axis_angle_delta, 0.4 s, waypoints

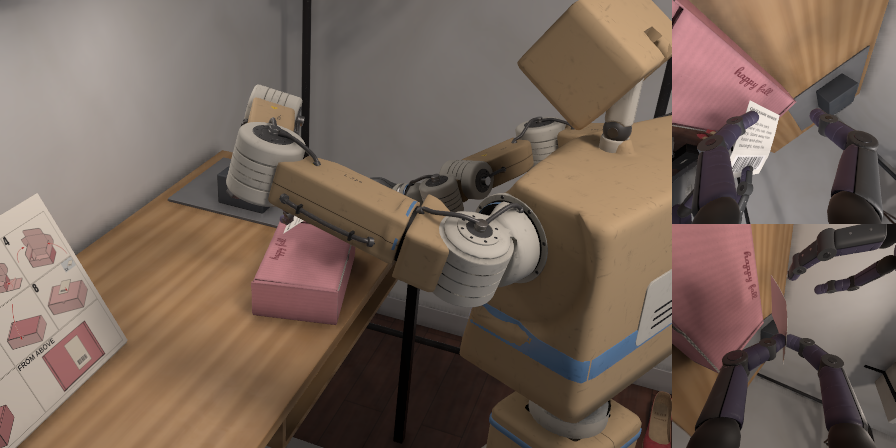R 525 78 180, 90 29 -33, 27 24 93, 0, tips 0 -5 145, 0 7 146. L 592 171 181, 45 -33 -83, 89 9 45, 60, tips 0 39 146, 0 -38 147. Base. Camera -495 957 897, 66 -57 -49, -64 -76 3

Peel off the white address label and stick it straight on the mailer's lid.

right position: -0.1 0.0 -2.1; rotation: -0.07 -0.94 0.34 0.1; thumb: 0.0 0.7 -0.3; index: 0.0 -1.5 -0.7
left position: -0.1 0.1 0.1; thumb: 0.0 0.0 0.0; index: 0.0 0.0 0.0
base: 0.0 0.0 0.0
